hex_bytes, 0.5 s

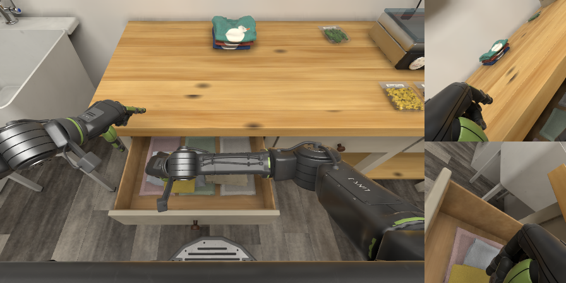R -157 618 266, 6 99 15, -94 0 35, 0, tips 21 44 80, 17 48 125, 6 44 74, -10 40 66, -22 39 60. L -213 421 320, 18 93 33, -43 38 -82, 71, tips 15 12 123, 15 -104 124, 7 -43 74, -10 -40 66, -21 -39 60. Base. Head 0 56. Camera 1326, 0 83 55, 100 0 0

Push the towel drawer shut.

91A55863A7474CB619FFF800800800800800800800800800800800800800800800800800800800800800436800800800800800800800800800800800800800800800800800800800800
